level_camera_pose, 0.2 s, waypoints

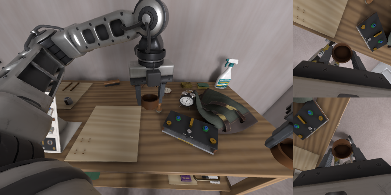R 295 216 93, 0 100 0, 64 0 -77, 57. L 10 212 260, 0 100 0, 99 0 17, 56. Base. Head 30 38. Camera 1316, 0 62 79, 100 0 0
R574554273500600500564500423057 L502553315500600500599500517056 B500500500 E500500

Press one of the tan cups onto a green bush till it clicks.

R574554273500600500564500423047 L506557318500600500598500518047 E499500
